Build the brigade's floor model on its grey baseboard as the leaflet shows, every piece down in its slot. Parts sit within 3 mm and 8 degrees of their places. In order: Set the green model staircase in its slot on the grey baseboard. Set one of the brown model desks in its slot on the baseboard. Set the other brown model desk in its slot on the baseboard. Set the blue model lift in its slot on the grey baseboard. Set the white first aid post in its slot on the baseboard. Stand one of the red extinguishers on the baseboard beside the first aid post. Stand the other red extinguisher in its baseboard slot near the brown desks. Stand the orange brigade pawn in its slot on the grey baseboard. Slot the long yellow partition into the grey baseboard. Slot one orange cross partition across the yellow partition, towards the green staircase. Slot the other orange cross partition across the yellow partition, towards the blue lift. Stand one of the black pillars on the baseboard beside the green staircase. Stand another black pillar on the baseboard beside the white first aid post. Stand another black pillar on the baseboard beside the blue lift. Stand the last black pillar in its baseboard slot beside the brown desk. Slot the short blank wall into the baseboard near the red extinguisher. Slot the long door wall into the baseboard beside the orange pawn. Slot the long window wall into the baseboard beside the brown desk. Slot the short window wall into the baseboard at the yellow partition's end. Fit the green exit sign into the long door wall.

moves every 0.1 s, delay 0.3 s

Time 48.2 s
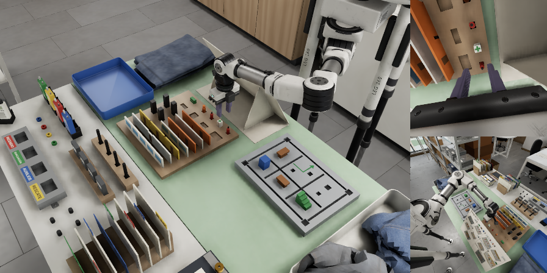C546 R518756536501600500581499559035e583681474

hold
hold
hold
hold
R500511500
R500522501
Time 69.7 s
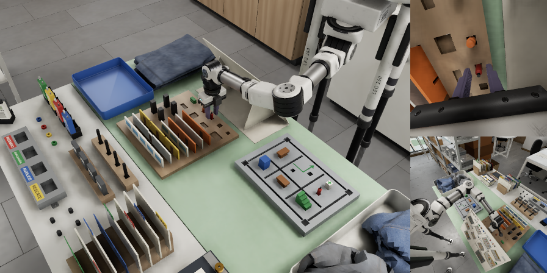C546 R508775552500600501581499559030e565696485

hold
hold
hold
hold
hold
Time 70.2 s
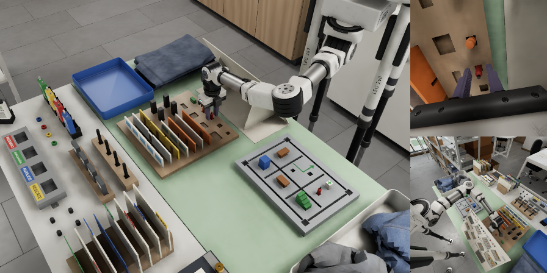C546 R508776552500600500581500559030e565697485

hold
hold
R500490500
R501479499
R505468492
R511463483e518476487
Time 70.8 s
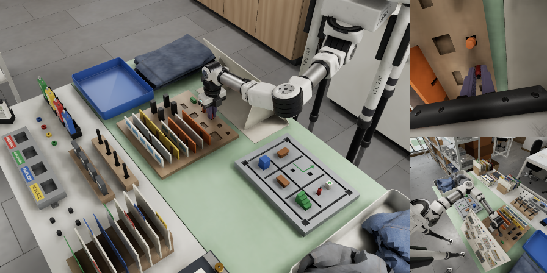C546 R508776552500600500581500559011e565697485

R517465472
R523472463
R526480457
R527487455e548490477
R528492454e548491481
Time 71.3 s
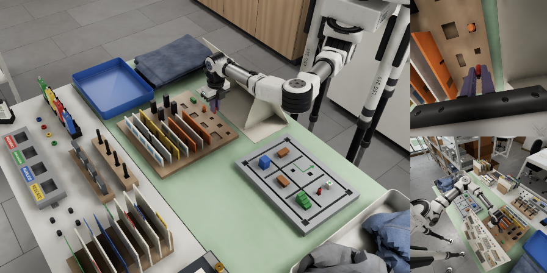C546 R512761545500600500581500559011e572688480

R528495453500501500500e550493484
R529498453e551497487
R529499453e551499490
R531499455e552499493
R532500456e550498497
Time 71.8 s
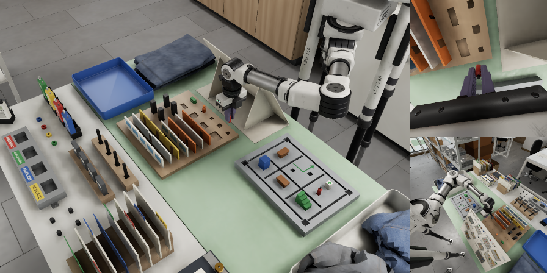C546 R525754525500600501581500559011e597683468

R534500457e551496500
R537500459500501499500
R540500462
R542501466
R545502470e552497513
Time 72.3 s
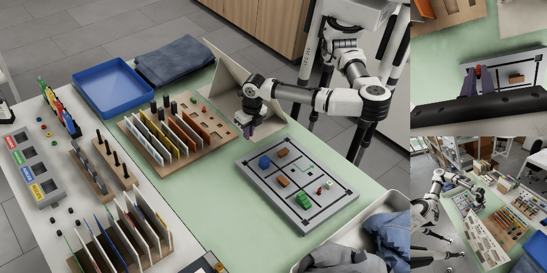C546 R542754499500600501581500558011e625682465

R548504474
R548508481
R545514487500501500500
R536519492
R526522496e522506512
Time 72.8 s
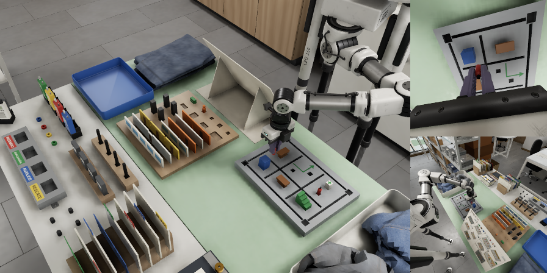C546 R565754483500600501582500557011e653682471

R514521499
R506517499
R501510499
hold
hold
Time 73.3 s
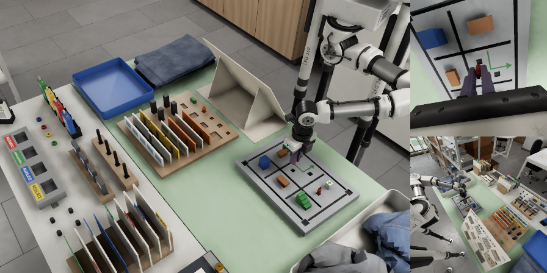C546 R581764479500600501582500557011e669686478

hold
R500506500
R501512500499500500500
R501513500
R500509500
R500507500
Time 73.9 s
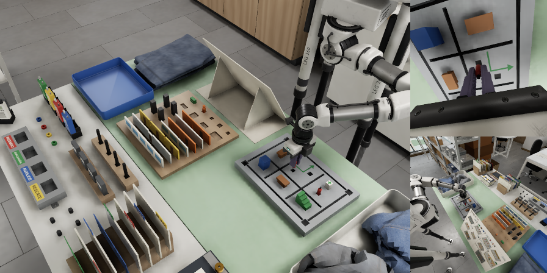C546 R581767479500600501582500557011e669688478

R500506500
R500505500
R500504500
hold
R500501500
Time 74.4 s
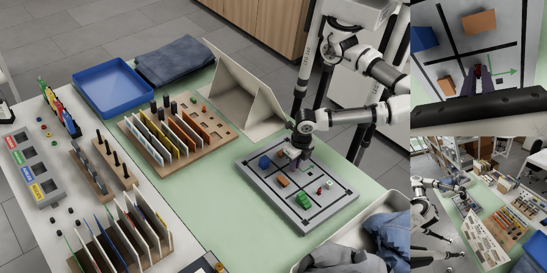C546 R581772479500600500582500557011e669691478

hold
hold
R500501500500500499512
hold
hold
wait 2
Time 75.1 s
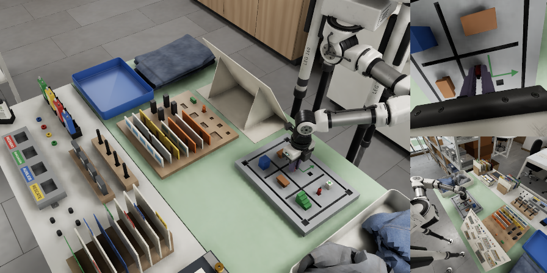C546 R581773479500600500582500557011e668691478

hold
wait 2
R500488501
R498476501
R492465501e498480499
R483463503e488480494
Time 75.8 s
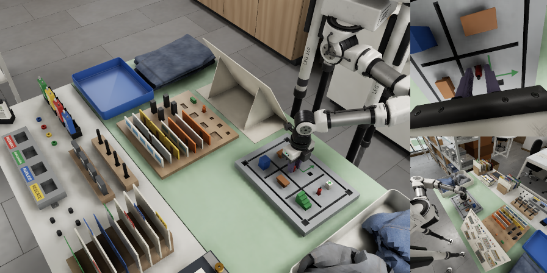C546 R581773479500600500582500557023e668691477

R467473508e471486485
R453487514500499500500e453495478
R446498521e444503476
R447500526500499500509e440504480
R451500532e441503485
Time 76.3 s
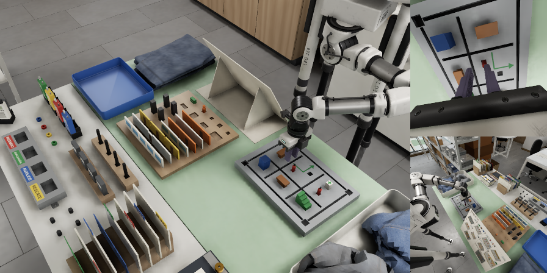C546 R575758480500600500582500557023e663683475

R454500535500500501500e443504490
R456500539e443505494
R459500542e442505498
R462500545e442504502
R464500545500499500500e444503505
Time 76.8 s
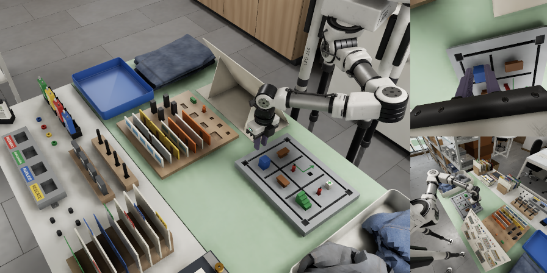C546 R549758494501600500582499558027e632685466

R466500547e446503508
R468500548e445502513
R469500550e448502515
R469500550e448503519
R469500550501499501500e448504524
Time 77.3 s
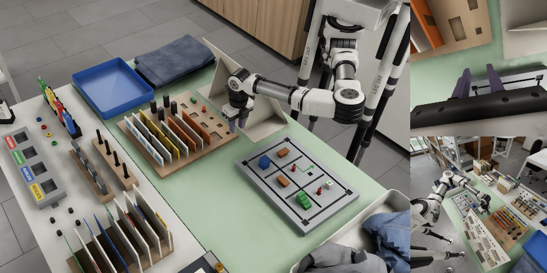C546 R529758517501600500581499558032e602687467

R469500549e451502527
R471501548
R472500546
R475500541
R479503534e470501527
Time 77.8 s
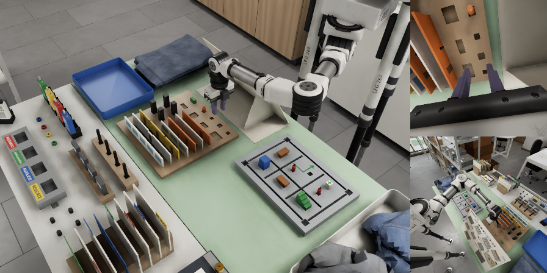C546 R513758542501600500581499559032e574688478

R486506523e480503519
R491508513e489503511
R496507506e495505505
Re499502501
hold
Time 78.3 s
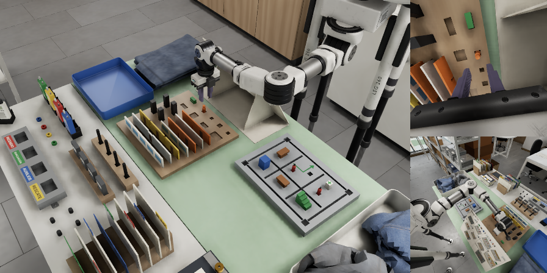C546 R501759561501600500581500559032e557690492

hold
hold
hold
R500511500
R500523500
R500531500
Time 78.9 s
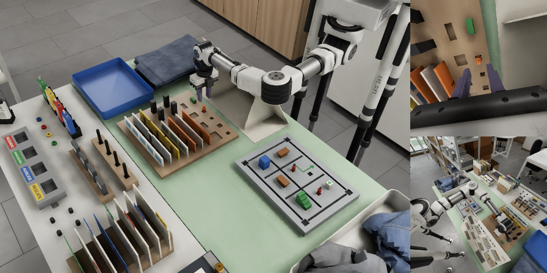C546 R500761563500600500581500559032e556691493

R500531499
R500526500e498511503
R500519500
R500509500
R500503500
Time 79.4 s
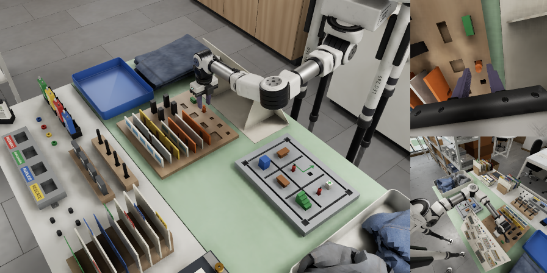C546 R500772563500600500581499559032e555697494

hold
R500500500500500500468
hold
hold
hold
hold
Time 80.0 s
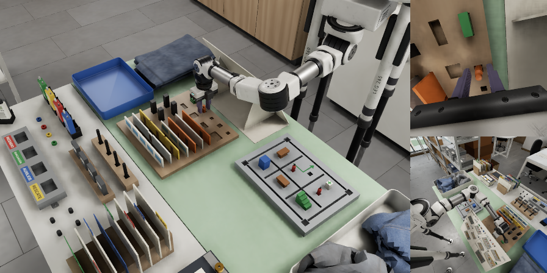C546 R500777563500600500581500559032e555699494

hold
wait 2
R500489500
R501477498
R506465490
R512461480
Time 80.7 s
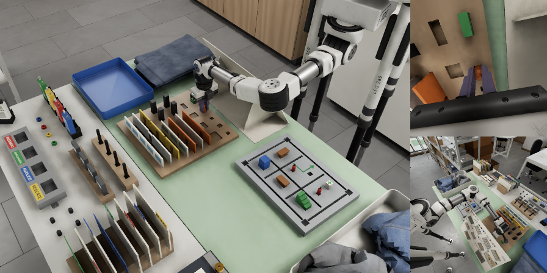C546 R500776563500600500581499559014e555699494

R519465469e528476474
R525473461e535478471
R528482455
R529488452
R529493451e549495472
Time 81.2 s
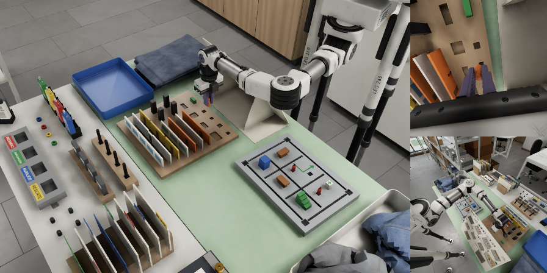C546 R506759553500600500581500559014e562691487

R529496451e550494476
R530499451500501499500e552494479
R530500451
R531500452
R532500453
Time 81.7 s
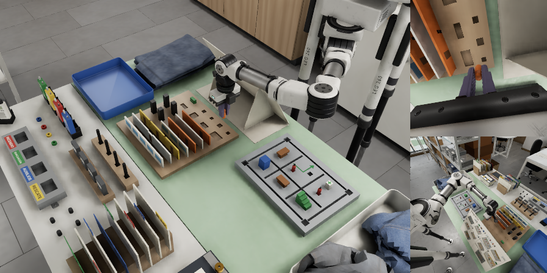C546 R521754529500600501581500559014e587686472

R534500454e555496493
R535500454499501500500e554495497
R537500456e556495500
R539500459e554498504
R542500461e556499507
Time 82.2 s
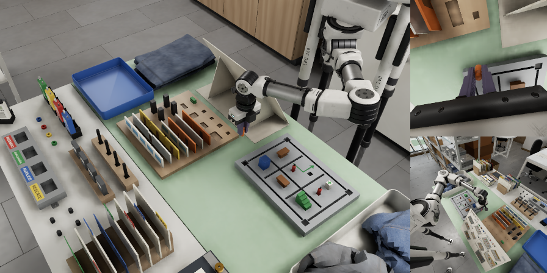C546 R538754504500600501581499558014e615685465

R545500464e555499511
R547500468e555496515
R549501472
R552501477
R554503481500501499500
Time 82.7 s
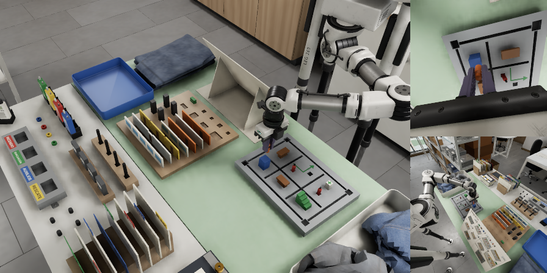C546 R559754484500600501582500558014e644684468

R554508488e549501529
R550513493e544500530
R540519498
R528523500
R516522501
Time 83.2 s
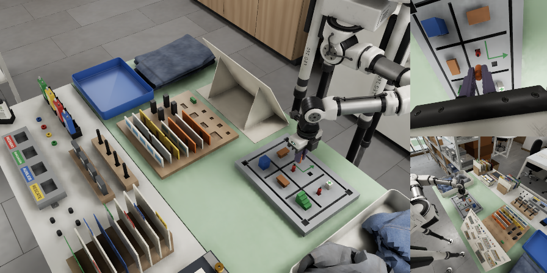C546 R586756475500600501582500557014e672684480

R507518500
R502510500
R500503500
hold
hold
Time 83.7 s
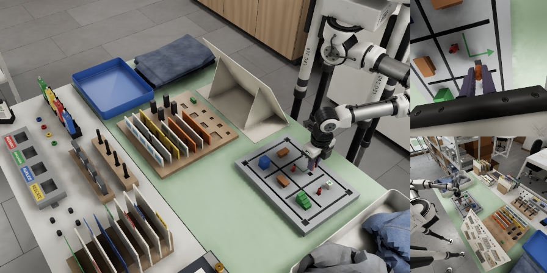C546 R596767475500600501582500557014e683688489

R499507499
R499513499
R500513500
R500508500
R500506500
R500506500
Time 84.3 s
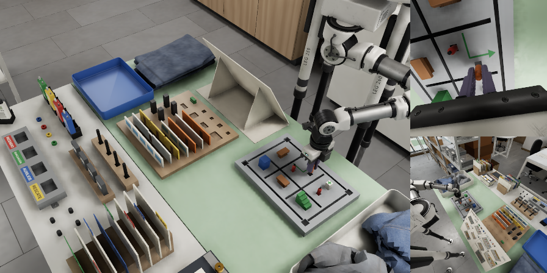C546 R596769475500600501582499557014e683691488

R500506500
R500504500
R500502500
hold
hold
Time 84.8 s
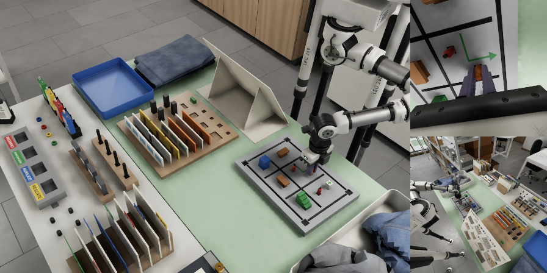C546 R596773475500600501582500557014e682693488

R500501500500500500511
hold
hold
hold
hold
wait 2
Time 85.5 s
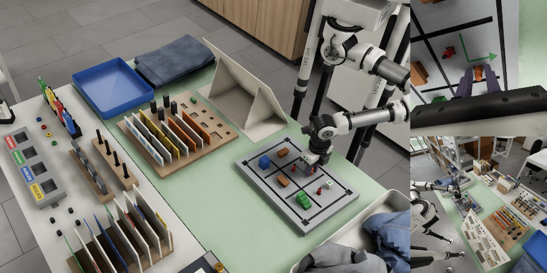C546 R596774475500600501582500557025e682693488

hold
R500488500
R499475500e503485502
R499461501e502477503
R495455502e499474501
R479461507e485479489
R461473514e468488475
R449486518e456493467
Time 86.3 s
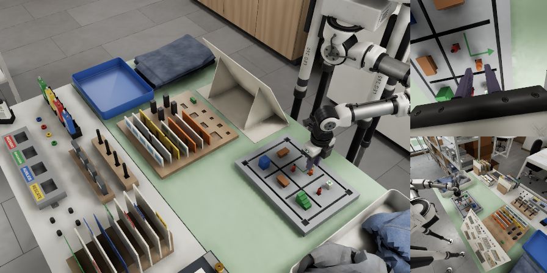C546 R596762475500600500582500557025e683688489

R445494519e447498466
R444499519e443502468
R444500520500499501500e442503473
R445500519e439502479
R445500520e439502483
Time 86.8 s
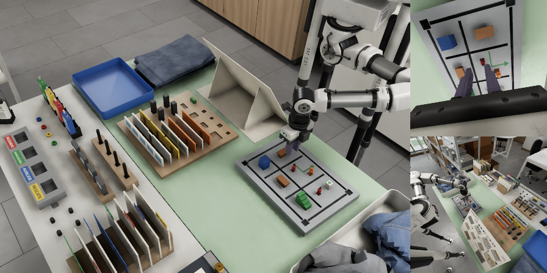C546 R574752482501600500582499557025e666681477

R445500519e437502488
R445500519e439502492
R445500520e438502497
R445499520e439504501
R445500519500499500500e441504505
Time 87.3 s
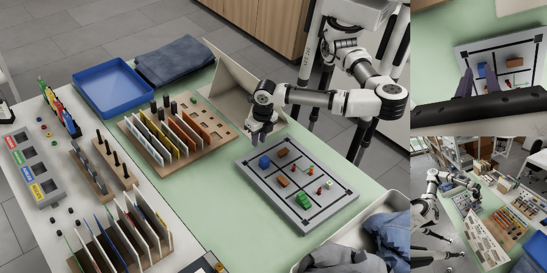C546 R546752492500600500582499558025e634682466

R445500519e443502509
R446500519e446503512
R446500519e446505516
R445500519e449504519
R445500520500500501500e449504523
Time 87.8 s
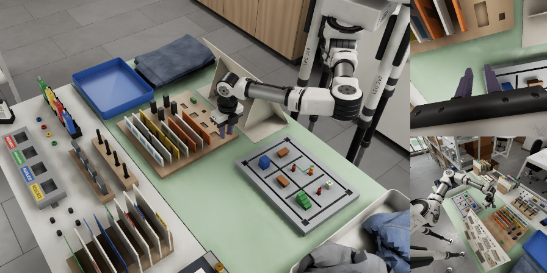C546 R517752502501600501581499558025e602684467

R445499519e452504526
R445499519e453503530
R445500519e454503534
R445500519499499501500
R447503518
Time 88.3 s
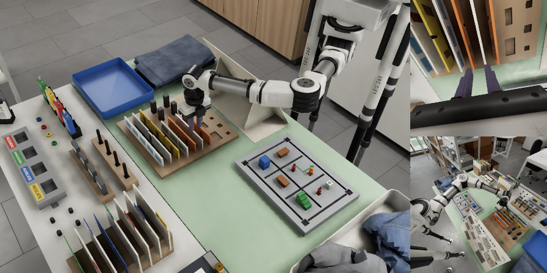C546 R489752511501600501581499559025e575686478

R450506517
R458512513
R468516510
R481518505
R490515502
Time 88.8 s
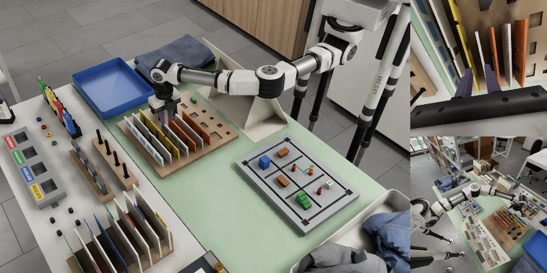C546 R462754521501600500581499559025e551690499

R497510499
hold
R500500499
Re499495500
hold
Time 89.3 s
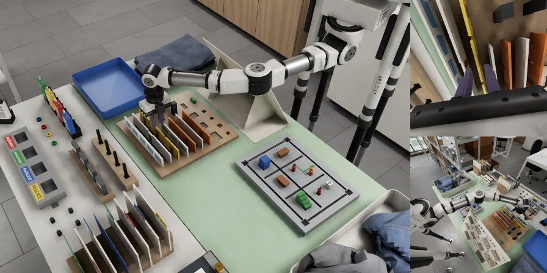C546 R455761523501600500581499559025e543695511

hold
hold
hold
R500500500e499495500
hold
Re498484504
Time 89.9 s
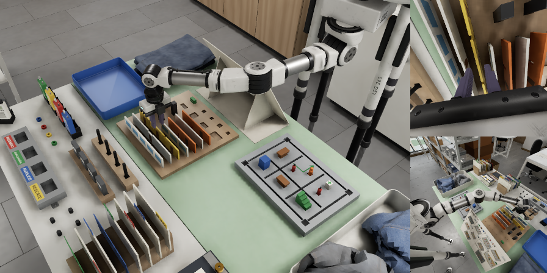C546 R455761523501600500581500559025e543694510

Re498480505
hold
R500499500
hold
hold
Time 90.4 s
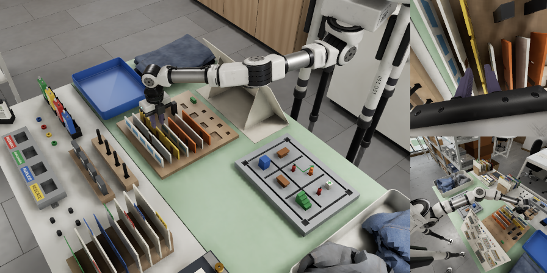C546 R455761523501600500581500559025e543688512

hold
R500510500
R500520500501500500500
R500527500e498512503
R499527500
R499522500
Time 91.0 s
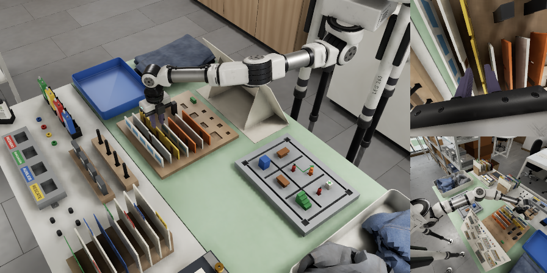C546 R455762523501600500581500559025e542688512

R500517500
R500508500
hold
R500500500
R500500499500500500475
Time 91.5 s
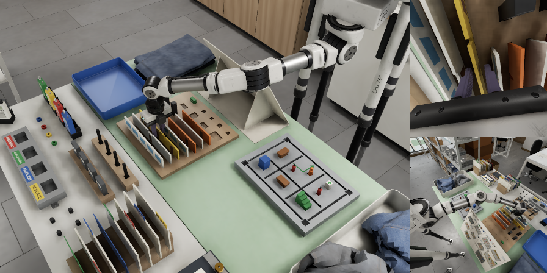C546 R455774523501600501581499559025e541694514

hold
hold
hold
hold
hold
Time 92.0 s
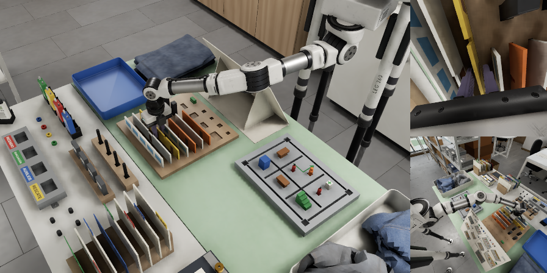C546 R455775523501600501581499559012e541695514

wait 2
R500488500
R501476500
R506461496e508473487
R514454493
R525455485
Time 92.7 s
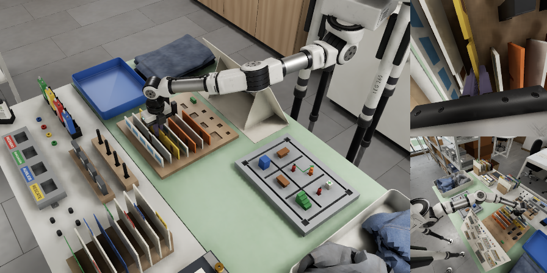C546 R455772523501600501581499559005e542694513

R535463481
R544474476e538470459
R549484474e543474460
R552492472500501499500e545478463
R553497473e547483466
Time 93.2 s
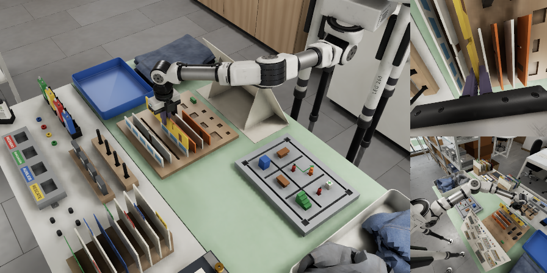C546 R466752517500600500581500559005e551679500

R553500473e549486469
R553501474e549488473
R553500474e550488477
R554500475e553497477
R554500476e555505478
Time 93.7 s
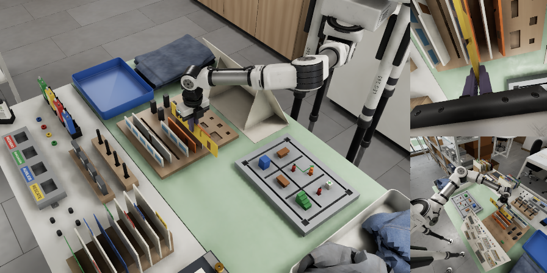C546 R493749503500600500581500559005e574668482

R554501476500501500500e556504482
R554501476e555496489
R554500476e555493494
R554500477e557502495
R554500477e559512496
